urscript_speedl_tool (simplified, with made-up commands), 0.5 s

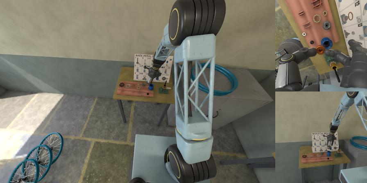R 127 725 677, -12 99 7, 52 0 86, 22, tips 0 -25 158, 30 94 176, 0 20 160, -30 97 176. Camera 867, 0 79 61, 100 0 0

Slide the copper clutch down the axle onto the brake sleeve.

speedl(in_tool([-0.086, 0.046, -0.062, -0.08, 0.00, 0.70]), a=5)
rq_move(243)
set_thumb([0.000, 0.000, 0.000])
set_index([0.000, 0.000, 0.000])
set_middle([0.000, 0.000, 0.000])
set_ring([0.000, 0.000, 0.000])
